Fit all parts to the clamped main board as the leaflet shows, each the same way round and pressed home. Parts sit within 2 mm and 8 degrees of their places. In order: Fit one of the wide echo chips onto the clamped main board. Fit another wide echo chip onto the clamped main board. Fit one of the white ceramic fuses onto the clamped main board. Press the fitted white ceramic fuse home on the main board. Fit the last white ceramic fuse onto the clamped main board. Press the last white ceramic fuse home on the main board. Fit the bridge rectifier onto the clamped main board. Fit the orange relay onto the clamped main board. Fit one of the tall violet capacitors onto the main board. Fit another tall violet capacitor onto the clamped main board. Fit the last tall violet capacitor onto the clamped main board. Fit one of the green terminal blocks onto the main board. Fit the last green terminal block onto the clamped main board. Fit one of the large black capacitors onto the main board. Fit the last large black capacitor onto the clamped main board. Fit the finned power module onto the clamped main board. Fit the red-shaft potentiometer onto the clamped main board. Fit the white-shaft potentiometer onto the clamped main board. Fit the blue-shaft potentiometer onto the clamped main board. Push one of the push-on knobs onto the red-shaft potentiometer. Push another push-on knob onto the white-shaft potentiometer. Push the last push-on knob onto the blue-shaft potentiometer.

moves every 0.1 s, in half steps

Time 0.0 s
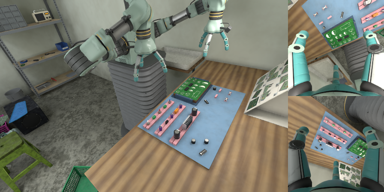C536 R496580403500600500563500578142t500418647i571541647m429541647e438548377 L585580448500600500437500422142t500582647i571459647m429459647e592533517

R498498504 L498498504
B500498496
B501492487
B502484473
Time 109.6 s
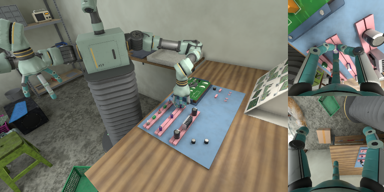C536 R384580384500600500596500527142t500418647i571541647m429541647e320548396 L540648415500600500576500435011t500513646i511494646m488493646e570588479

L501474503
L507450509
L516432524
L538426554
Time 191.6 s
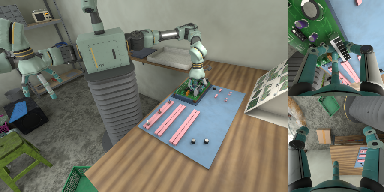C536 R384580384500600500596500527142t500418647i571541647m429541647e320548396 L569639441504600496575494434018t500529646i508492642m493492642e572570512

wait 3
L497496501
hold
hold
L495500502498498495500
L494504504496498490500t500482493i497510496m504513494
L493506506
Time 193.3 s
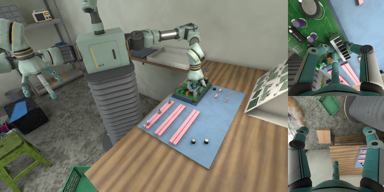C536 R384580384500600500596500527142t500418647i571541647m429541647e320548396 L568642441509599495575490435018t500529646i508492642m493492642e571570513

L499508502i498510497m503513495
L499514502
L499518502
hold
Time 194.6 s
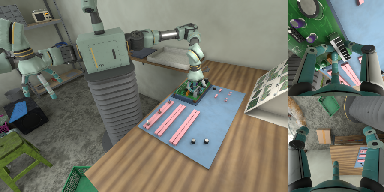C536 R384580384500600500596500527142t500418647i571541647m429541647e320548396 L568643441509599495575490435026t500534646i511490642m490490642e572570513

L497474501t500504500i517493504m480492504
L494454500500502500500t500499500i514495503m485495503
L481440492500508500500t500496500m493498502
L448444474501526503500i503499501
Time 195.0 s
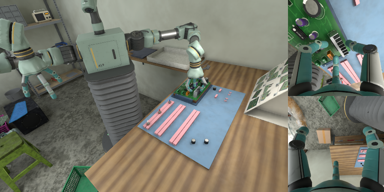C536 R384580384500600500596500527142t500418647i571541647m429541647e320548396 L567637440509599494575490434051t500536646i528484646m472483646e571569513

L410462455503544503500i502499501m499500501
L382480439505558504500
L368490431505564504500
L363494427505568504500e505532366
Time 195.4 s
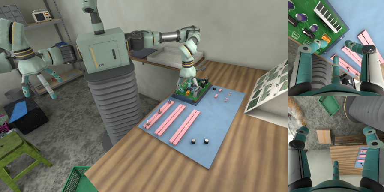C536 R384580384500600500596500527142t500418647i571541647m429541647e320548396 L551632432505600494554492416052t500534646i529483647m471483647e573573501

L361496428505568504500e496530356
L363496429507568503500
L362496431507568503500
L369498434507566503500
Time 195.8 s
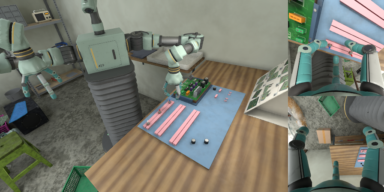C536 R384580384500600500596500527142t500418647i571541647m429541647e320548396 L528632420501600497518497402052t500534646i529483647m471483647e571578476

L379500438506560502500
L396508447504550502500
L416516457502540501500
L448530474502526501500
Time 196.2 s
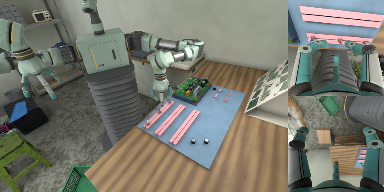C536 R384580384500600500596500527142t500418647i571541647m429541647e320548396 L510633410500600500487500401052t500534646i529483647m471483647e564580455

L474538489
L492536499
L499528502
hold
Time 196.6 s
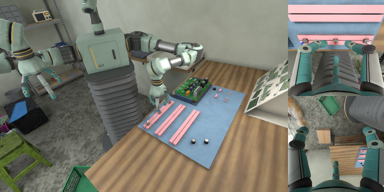C536 R384580384500600500596500527142t500418647i571541647m429541647e320548396 L507639408500600500481500402052t500534646i529483647m471483647e562583452

L499508502
hold
hold
hold
hold
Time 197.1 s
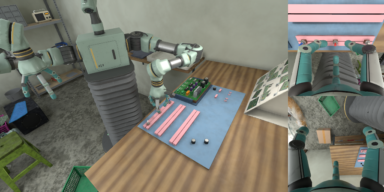C536 R384580384500600500596500527142t500418647i571541647m429541647e320548396 L507640408500600500481500402052t500534646i529483647m471483647e562584452

hold
hold
L501498503
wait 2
L501508503t500492500i493504500m507504500
L501520503t500488500i490506500m510506500
L503536503t500494500i495503500m504503500
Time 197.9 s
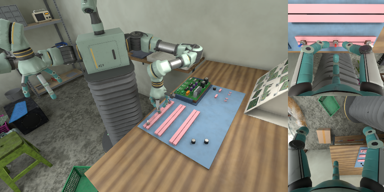C536 R384580384500600500596500527142t500418647i571541647m429541647e320548396 L507642408500600500481500402036t500525647i523487647m477487647e562585452

L503544503t500495499i493504498m507504498
L503540503t500497500i497502500m503502500
L501530503t500496499i494503498m506503498
L499516502t500490496i488507494m512507494
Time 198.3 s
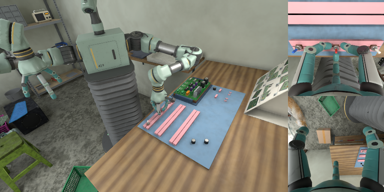C536 R384580384500600500596500527142t500418647i571541647m429541647e320548396 L508649409500600500481500402025t500521646i517490645m483490645e562589453

Lt500498499i498502499m503501499
Lt500495499i494504498m506503498
Lt500505503i506496504m494496504
hold
Li506496503m494497503
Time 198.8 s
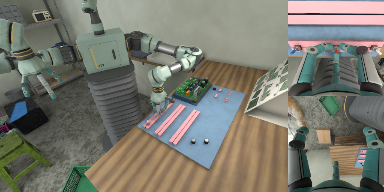C536 R384580384500600500596500527142t500418647i571541647m429541647e320548396 L507650409500600500481500402022t500520646i516491646m484491646e562589453

Lt500496500i498502501m502502501
Lt500495500m504502500
Lt500495500i495503500m505503500
Lt500495500i495503500m505503500
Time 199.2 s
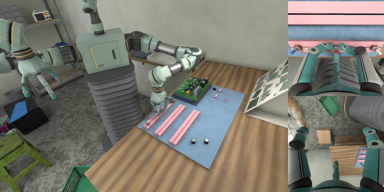C536 R384580384500600500596500527142t500418647i571541647m429541647e320548396 L507650409500600500481500402017t500516647i514492647m486492647e562589453

Lt500495500i495502500m504503500
Lt500499500i499500500m503501500
Lt500495497i492504495m507504495
Lt500489494i485509491m515508491
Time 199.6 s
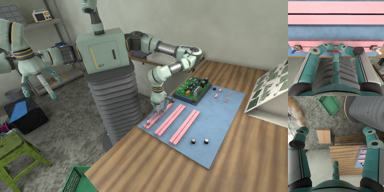C536 R384580384500600500596500527142t500418647i571541647m429541647e320548396 L507649409500600500481500402012t500514647i512493647m488493647e562589453

Lt500484491i479512486m520512486
Lt500486493i482511488m517510489
L499494502t500490495i486508492m513507493
L499484502
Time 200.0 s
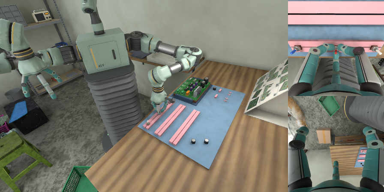C536 R384580384500600500596500527142t500418647i571541647m429541647e320548396 L507650409500600500481500402010t500513646i511493646m489494646e562589453

L502466505i486509492
L510444513
L525428530
L549426561
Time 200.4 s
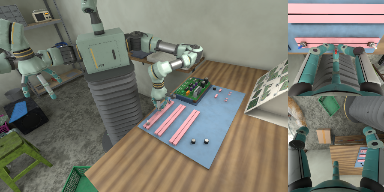C536 R384580384500600500596500527142t500418647i571541647m429541647e320548396 L509642410500600500481500402010t500514646i512493647m489494646e563585455

L571438590
L589458610
L598476620
L603490624t500489494i485510490m513508491
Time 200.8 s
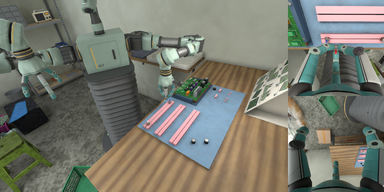C536 R384580384500600500596500527142t500418647i571541647m429541647e320548396 L522634426500600500481500402010t500514646i512493647m489494646e571578476

L604496627
L602498626m513508492
L602496626
L602496626
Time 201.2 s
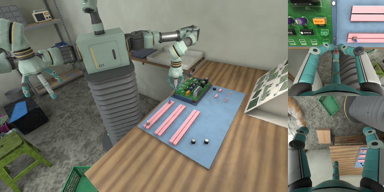C536 R384580384500600500596500527142t500418647i571541647m429541647e320548396 L539634446500600500481500402010t500514646i511494646m489494646e572571508

L601498623
L596500619
L589502610e443458624
L577508596501500498500e449470598
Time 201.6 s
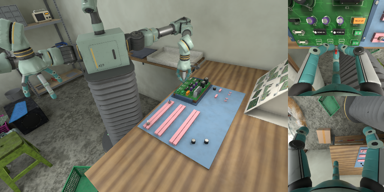C536 R384580384500600500596500527142t500418647i571541647m429541647e320548396 L555635465500600500481500402010t500514646i511494646m489494646e564562534

L562516577
L538532550
L518540525
L505534509
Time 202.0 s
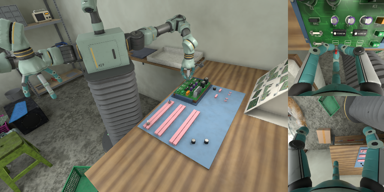C536 R384580384500600500596500527142t500418647i571541647m429541647e320548396 L564639475500600500481500402010t500514646i511494646m489494646e559560542

L499522502
L497512501
hold
hold
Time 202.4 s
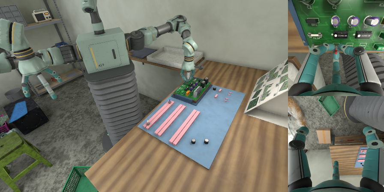C536 R384580384500600500596500527142t500418647i571541647m429541647e320548396 L564643475500600500481500402010t500514646i511494646m489494646e559560542

L499498502t500488494i486510491m513507493
hold
hold
hold
hold
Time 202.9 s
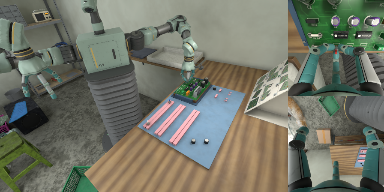C536 R384580384500600500596500527142t500418647i571541647m429541647e320548396 L564643475500600500481500402010t500514646i512494646m489494646e560560542

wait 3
L497496501
hold
hold
L496500500498500495500
L495504502497500490500
L495506502497502490500
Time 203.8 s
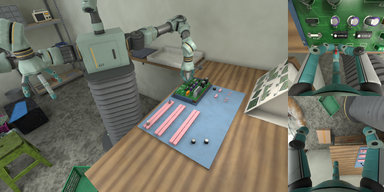C536 R384580384500600500596500527142t500418647i571541647m429541647e320548396 L563643475503600499481500402010t500514646i512494646m489494646e559560542

hold
L497506501
L497508501
hold
